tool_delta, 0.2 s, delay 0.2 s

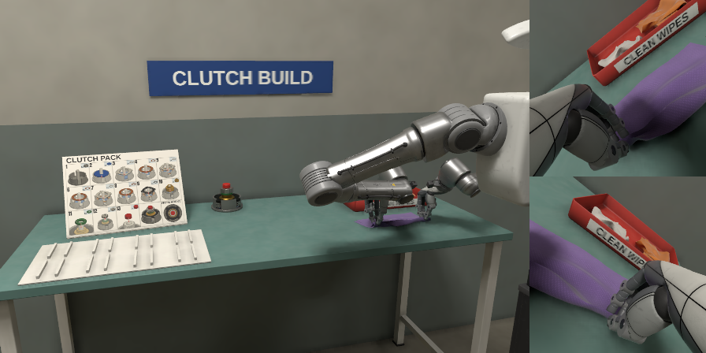R 611 538 1474, 0 100 1, -23 -1 97, 0, tips 18 45 133, 26 60 135, 6 61 135, -11 46 60. L 413 537 1426, 0 100 0, 23 0 -97, 1, tips 17 -42 133, 25 -59 135, 7 -58 135, -11 -46 60. Base. Camera 564, 0 25 97, 100 0 0

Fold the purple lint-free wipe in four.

R449499500500500501500t500506498i499496499m500497499r500500500 L552497500500500501499t500494498i500502499m500503499r500500500 B500500500
